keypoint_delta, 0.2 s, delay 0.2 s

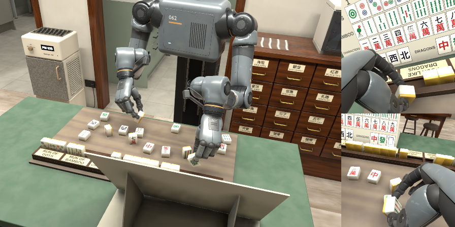R -96 589 927, 47 88 -13, -41 9 -91, 12, tips 16 27 123, 25 66 124, 6 45 63, -13 42 57. L 109 591 694, -24 97 1, -9 -3 100, 7, tips 17 -30 123, 25 -61 125, 6 -45 64, -13 -42 57. Base. Camera 675, 3 53 85, 100 -5 0

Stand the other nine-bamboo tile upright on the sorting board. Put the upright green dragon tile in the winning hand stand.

R524529503548459504564460523t502511498i499490497m500500500r500500500 L520518467436471507432473521t503488497i499512496m500500500r500500500 B500500500
